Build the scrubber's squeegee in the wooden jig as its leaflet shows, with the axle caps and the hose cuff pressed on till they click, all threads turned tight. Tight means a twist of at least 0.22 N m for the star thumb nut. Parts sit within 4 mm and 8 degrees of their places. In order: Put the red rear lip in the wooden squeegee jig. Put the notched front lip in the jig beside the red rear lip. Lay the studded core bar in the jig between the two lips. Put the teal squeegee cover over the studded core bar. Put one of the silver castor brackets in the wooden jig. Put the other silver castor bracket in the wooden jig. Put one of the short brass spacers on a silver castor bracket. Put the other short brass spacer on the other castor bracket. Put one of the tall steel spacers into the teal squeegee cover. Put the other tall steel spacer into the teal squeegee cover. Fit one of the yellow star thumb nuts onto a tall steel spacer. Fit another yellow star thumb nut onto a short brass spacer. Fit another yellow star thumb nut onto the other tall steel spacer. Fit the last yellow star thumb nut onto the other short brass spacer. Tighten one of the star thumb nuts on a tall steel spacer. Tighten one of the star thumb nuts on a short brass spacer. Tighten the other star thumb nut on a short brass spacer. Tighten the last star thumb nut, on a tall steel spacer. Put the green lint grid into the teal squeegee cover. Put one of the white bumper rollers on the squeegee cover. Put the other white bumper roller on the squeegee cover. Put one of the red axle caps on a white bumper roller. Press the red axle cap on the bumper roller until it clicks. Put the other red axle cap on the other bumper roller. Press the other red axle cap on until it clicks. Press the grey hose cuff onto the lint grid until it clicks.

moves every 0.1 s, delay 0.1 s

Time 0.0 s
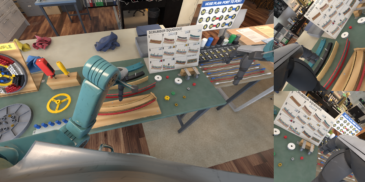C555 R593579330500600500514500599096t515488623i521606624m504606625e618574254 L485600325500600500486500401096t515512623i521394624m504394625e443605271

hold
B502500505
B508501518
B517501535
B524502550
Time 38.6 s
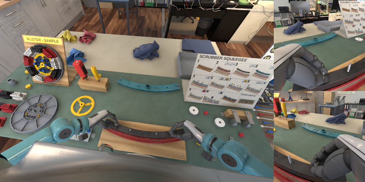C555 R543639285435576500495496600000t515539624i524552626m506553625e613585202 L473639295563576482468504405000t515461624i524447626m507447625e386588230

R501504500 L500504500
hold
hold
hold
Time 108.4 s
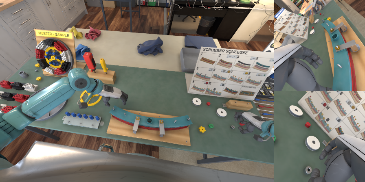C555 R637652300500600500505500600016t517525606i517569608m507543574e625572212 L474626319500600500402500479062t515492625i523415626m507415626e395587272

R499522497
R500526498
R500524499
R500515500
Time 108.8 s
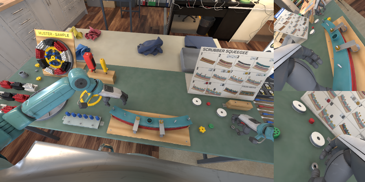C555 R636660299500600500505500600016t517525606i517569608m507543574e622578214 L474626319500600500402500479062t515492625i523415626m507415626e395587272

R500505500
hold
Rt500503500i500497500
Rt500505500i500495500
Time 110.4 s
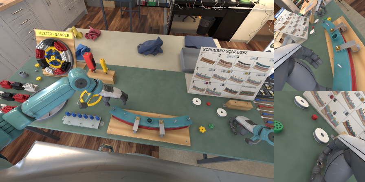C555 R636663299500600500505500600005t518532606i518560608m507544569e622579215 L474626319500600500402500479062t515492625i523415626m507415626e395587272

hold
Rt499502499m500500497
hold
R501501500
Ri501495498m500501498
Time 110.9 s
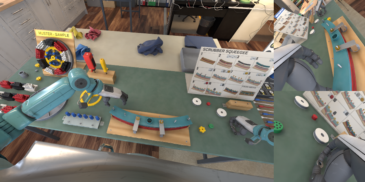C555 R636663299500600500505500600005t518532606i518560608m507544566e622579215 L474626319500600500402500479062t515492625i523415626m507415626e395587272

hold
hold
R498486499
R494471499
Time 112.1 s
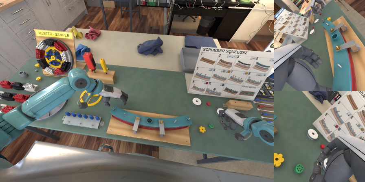C555 R604643300500600500499500600005t518532607i519560609m507545564e619580207 L474626319500600500402500479062t515492625i523415626m507415626e395587272

R446495503500496500500
R446495503499496501500
R446495502499497501500
R446495502500497500500
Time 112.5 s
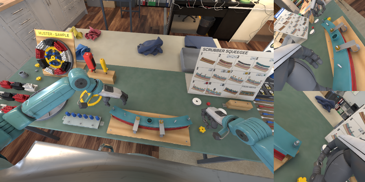C555 R581640301500600500494500600005t518532607i519560609m507545564e610592211 L474626319500600500402500479062t515492625i523415626m507415626e395587272

R446495502500496500500
R448495503500496500500
R455496502
R465497501500498501500
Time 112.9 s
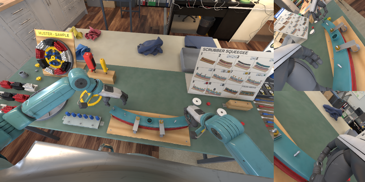C555 R559638302500600500489500599005t518532607i519560608m507545564e597602217 L474626319500600500402500479062t515492625i523415626m507415626e395587272

R481498500
R494499501
hold
hold
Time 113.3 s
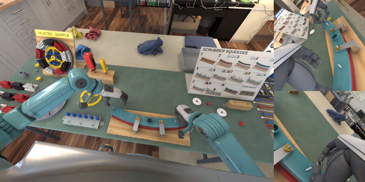C555 R552638303500600500488500599005t518532607i519560609m507545564e594603219 L474626319500600500402500479062t515492625i523415626m507415626e395587272

R500507500501500499500
R499514500502500499500
R499515499502500499500
R500511500
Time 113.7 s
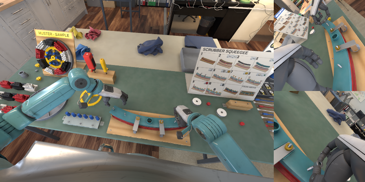C555 R552641303501600502488499599005t518532607i519560609m507545564e593604217 L474626319500600500402500479062t515492625i523415626m507415626e395587272

R500507500
hold
hold
hold
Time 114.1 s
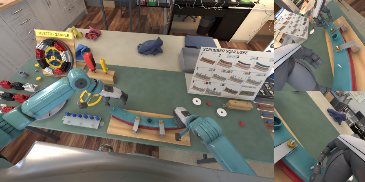C555 R552644303501600502488498599005t518532607i519560609m507545564e593604216 L474626319500600500402500479062t515492625i523415626m507415626e395587272

R500504500
R500509500
R500511499
R500510500t500501499i500496498
R500506500i500499499
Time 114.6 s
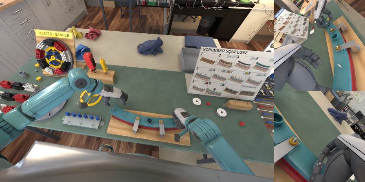C555 R552647303501600502488498599005t518532607i519560609m507545564e592604215 L474626319500600500402500479062t515492625i523415626m507415626e395587272

R500502500t500499500i500501500
Rt500498500i500501500
Rt500497500i500502500
Rt500497500i500502500
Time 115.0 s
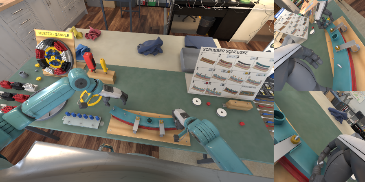C555 R552648303501600502488498599007t518531606i518561609m507545564e592604215 L474626319500600500402500479062t515492625i523415626m507415626e395587272

Rt499495500i499506500m500500502
Rt499498500m500499505
Ri499503499m500499507
Rm500500506
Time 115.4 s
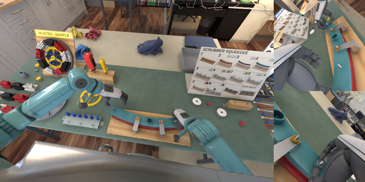C555 R552648303501600502488498599014t517527606i517567609m507544568e592604215 L474626319500600500402500479062t515492625i523415626m507415626e395587272

Rm500500505
hold
hold
R503485499
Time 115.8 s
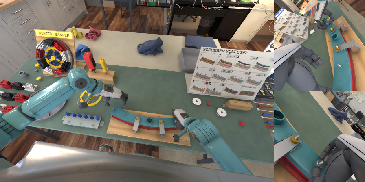C555 R552648303501600502488498599013t517527606i517567608m507544574e592604215 L474626319500600500402500479062t515492625i523415626m507415626e395587272

R509472498
R524470494499501500500
R540475489499503500500
R549480486499504501500
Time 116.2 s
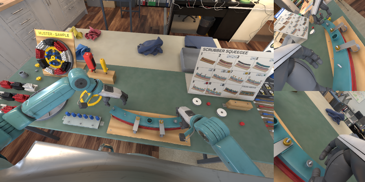C555 R559638301501600502489498599013t517527606i517567608m507544574e601599213 L474626319500600500402500479062t515492625i523415626m507415626e395587272

R550483486499504501500
R543486488499504500500
R532489491499503500500
R518494495
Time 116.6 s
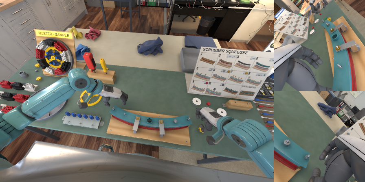C555 R578631295500600501495499600013t517527606i517567608m507544574e614586205 L474626319500600500402500479062t515492625i523415626m507415626e395587272

hold
hold
hold
B500502499
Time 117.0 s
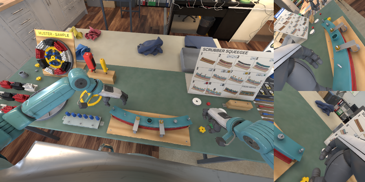C555 R581630294500600500496500600013t517527606i517567608m507544574e615585205 L474626319500600500402500479062t515492625i523415626m507415626e395587272

B499507495
B498515490
B498525485
B497533480
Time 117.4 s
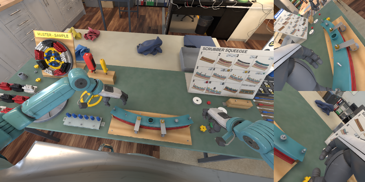C555 R581630294500600500495500600013t517527606i517567608m507544574e614585205 L474626319500600500402500479062t515492625i523415626m507415626e394587272

B497540476
B496546472
B496552468
B496558464
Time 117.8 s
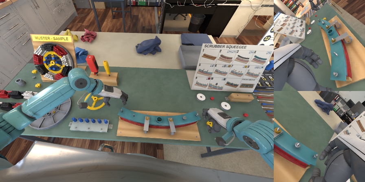C555 R581630294500600500495500600013t517527606i517567608m507544574e614585205 L474626319500600500402500479062t515492625i523415626m507415626e395587272

B496562462
B496565460
B496567459
B495569457
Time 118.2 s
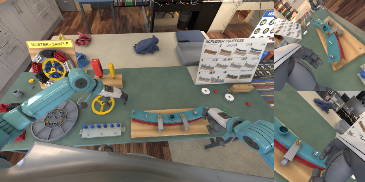C555 R581630294500600500495500600013t517527606i517567608m507544574e615585205 L474626319500600500402500479062t515492625i523415626m507415626e395587272

B495569457
B495569458
B496567459
B496564460
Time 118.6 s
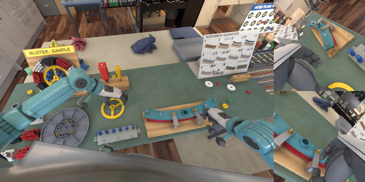C555 R581630294500600500496500600013t517527606i517567608m507544574e615585205 L474626319500600500402500479062t515492625i523415626m507415626e395587272

B496560462
B496556466
B496551469
B496544473
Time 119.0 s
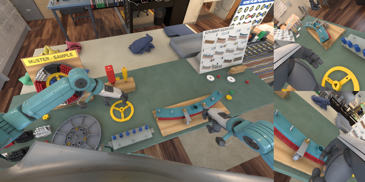C555 R581630294500600500496500600013t517527606i517567608m507544574e615585205 L474626319500600500402500479062t515492625i523415626m507415626e395587272

B497537477
B498530481
B498523486
B498514491
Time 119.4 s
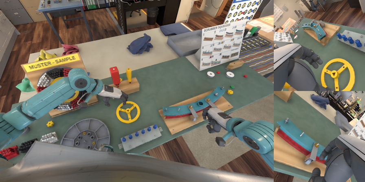C555 R581630294500600500496500600013t517527606i517567608m507544574e615585205 L474626319500600500402500479062t515492625i523415626m507415626e395587272

hold
hold
hold
hold
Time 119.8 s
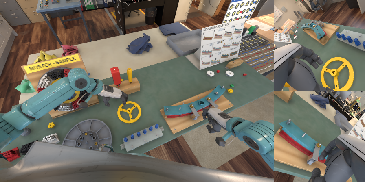C555 R581630294500600500496500600013t517527606i517567608m507544574e614585205 L474626319500600500402500479062t515492625i523415626m507415626e394587272

hold
hold
hold
L485502494500495500500t500498500i500501500m500502500
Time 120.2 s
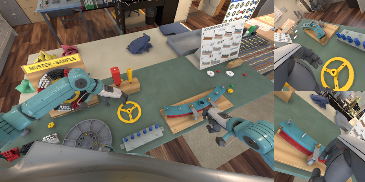C555 R581630294500600500496500600013t517527606i517567608m507544574e615585205 L474626319500600500402500479062t515492625i523415626m507415626e395587272

L468504488500490500500t500493500i500507500m500508500
L456506483500486500500t500489500i500511500m500512500
L451506481500484499500t500489500i500511500m500513500
L448507480500484499500t500490500i500511500m500506500
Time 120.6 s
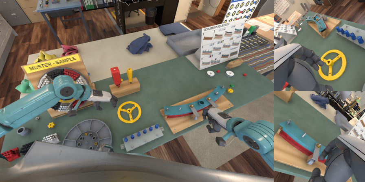C555 R581630294500600500495500600013t517527606i517567608m507544574e615585205 L457628313501600500408501461042t515482625i523425626m506426626e380578258

L449507480500484500500t500492500i500506500m500506500
L459505484500487500500t500497500i500504500e473442485
L469504488500490500500i500502499m500502499e482443501
L474504491500492501500t501493498i500505499m500505498e489441515
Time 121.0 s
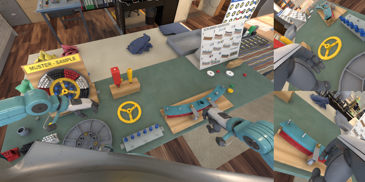C555 R581630294500600500495500600013t517527606i517567608m507544574e615585205 L439631306501600501417501444030t515476625i523432625m506432625e368553251

L475503491500492501500t500498500i500501500m500501500
L474503490500492500500
L474503487500492499500m500498501
L472502488500491499500
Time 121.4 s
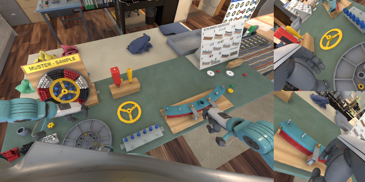C555 R581630294500600500496500600013t517527606i517567608m507544574e615585205 L428632301501600501424501435026t515474625i523433625m506433625e367533257

L471503488500490500500
L469505487499490500500
L468505487500490500500e498492480
L468504487500490500500e498494476
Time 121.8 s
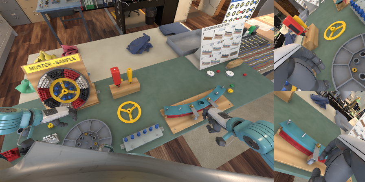C555 R581630294500600500495500600013t517527606i517567608m507544574e615585205 L415633297501600501435502424027t515474625i523433625m506432625e366529249

L466504486500489500500e498497470
L463505486500488500500e499502465
L460506486500487500500
L456506487500484500500
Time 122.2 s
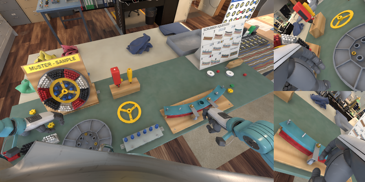C555 R581630294500600500495500600013t517527606i517567608m507544574e615585205 L400635291501600502449502414027t515474625i523433625m506432625e366529234

L453506488500481500500
L454506491500481500500
L456506498501482500500
L453506507501483500500
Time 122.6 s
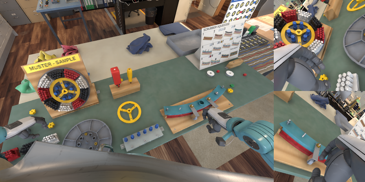C555 R581630294500600500496500600013t517527606i517567608m507544574e615585205 L380638288501600502474503404027t515474625i523433625m506432625e368535219

L452505516500484500500e499514503
L456505529500483500500
L463505538501483501500
L471507541501482501500
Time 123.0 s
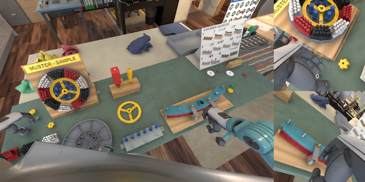C555 R581630294500600500495500600013t517527606i517567608m507544574e615585205 L362640299501600503498503400027t515474625i523433625m506432625e367539226

L477509536500484501500
L486510524500490501500
L493511512
L495510507
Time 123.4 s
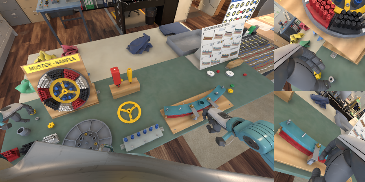C555 R581630294500600500496500600013t517527606i517567608m507544574e615585205 L355644309500600503514503401027t515474625i523433625m506432625e365541240

L495510507e501506514
L497508506
hold
hold
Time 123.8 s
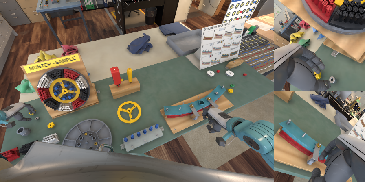C555 R581630294500600500496500600013t517527606i517567608m507544574e615585204 L354647311499600503513503401027t515474625i523433625m506432625e365542244

hold
L500500500
hold
hold
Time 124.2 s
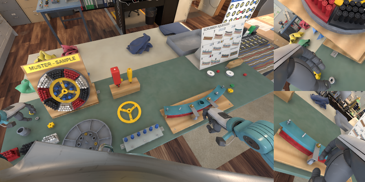C555 R581630294500600500496500600013t517527606i517567608m507544574e615585205 L354647311499600503513503401027t515474625i523433625m506432625e365542244

hold
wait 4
L500504500
hold
hold
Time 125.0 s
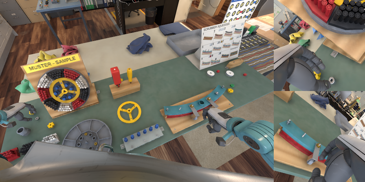C555 R581630294500600500496500600013t517527606i517567608m507544574e615585205 L354648311499600503514503401027t515474625i523433625m506432625e366542246

hold
hold
hold
L501502500500495500500
L500503500500490500500
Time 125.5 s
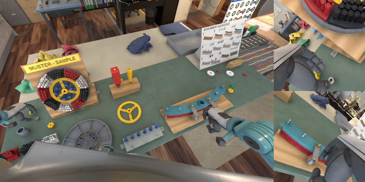C555 R581630294500600500496500600013t517527606i517567608m507544574e615585205 L354648312499600504516504401027t515474625i523433625m506432625e366542247

L499505500500488500500
L499505501500485500500
L499506500500483500500
L500510499500485500500
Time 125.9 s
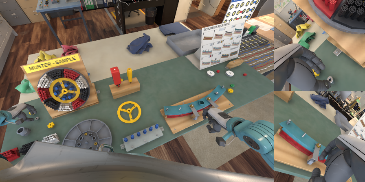C555 R581630294500600500496500600013t517527606i517567608m507544574e615585205 L353650312499600503537504407027t515474625i523433625m506432625e366541251

L500513499500488500500
L499518500
L500520500500498500500
L500514500e504510509
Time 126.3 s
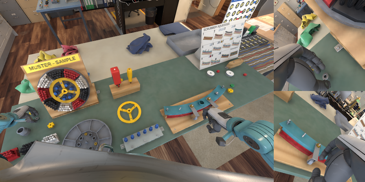C555 R581630294500600500496500600013t517527606i517567608m507544574e615585205 L353657311499600503546503412027t515474625i523433625m506432625e368545258

L500505500
hold
Lt499497500i500503500m500503500
Lt500494500i500505500m500505500
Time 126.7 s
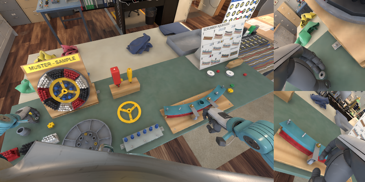C555 R581630294500600500496500600013t517527606i517567608m507544574e615585205 L353658312499600503547503412026t516474625i523433625m506433626e368546258

Li500505500m500506500
Lt500494500i500505500m500506500
Lt500495500i500505500m500506500
Lt499494500i500506500m500506500
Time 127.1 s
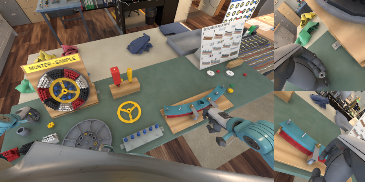C555 R581630294500600500496500600013t517527606i517567608m507544574e615585205 L353658311499600503547503412014t516469625i524440626m506440626e368546258

Lt499498500i500506500m500506500
Lt500494498i500502499m500502499
L500502500t501489496i499503498m500503497
Lt501483495i499504498m499505497
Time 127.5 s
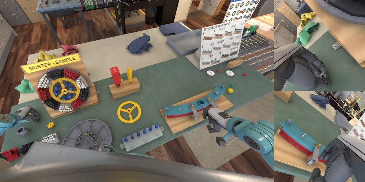C555 R581630294500600500496500600013t517527606i517567608m507544574e615585205 L353658311499600503547503412011t516468625i524442626m507442626e368546258

Lt501484495i499506498m499506497
Lt501486496
Lm500507497
hold
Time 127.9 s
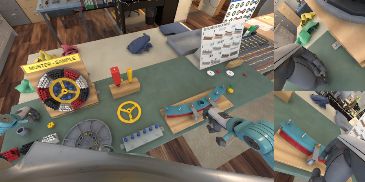C555 R581630294500600500496500600013t517527606i517567608m507544574e615584205 L353658311498600503547504412008t516465624i524442625m506442625e368546258

hold
L501486498
L504470494
L511460484
L520460475
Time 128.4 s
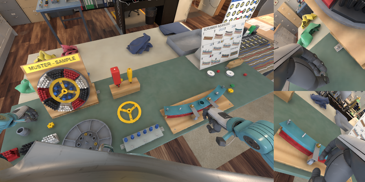C555 R581630294500600500496500600013t517527606i517567608m507544574e615584205 L355650309498600503547504412008t516465624i524442625m506442625e366539248

L530467472
L537475474500501500500e501478475
L541483482500507500500t499488496
L542490489500514499500
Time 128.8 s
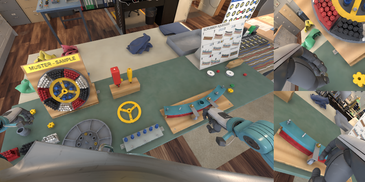C555 R581630294500600500496500600013t517527606i517567608m507544574e615585205 L368637298498600503545504411008t516465624i524442625m506442625e365530236

L546495494500518499500
L551497497499519499500
L555498500499519500500
L555498502500518500500
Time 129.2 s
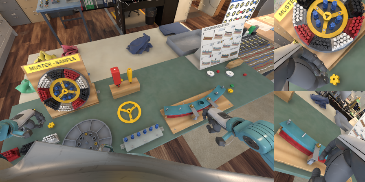C555 R581630294500600500496500600013t517527606i517567608m507544574e615585205 L388635296499600503521503402008t516465624i524442625m506442625e365531238

L556499503500516499500
L556499504500514499500
L556499506500513499500
L556500507500512500500
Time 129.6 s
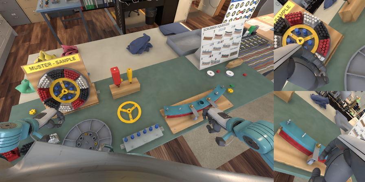C555 R581630294500600500496500600013t517527606i517567608m507544574e615585205 L412634298500600504498504400008t516465624i524442625m506442625e366538248

L556500507500511500500
L556499507500510499500
L556499508500510499500e519530544
L556499509500510500500i498507497
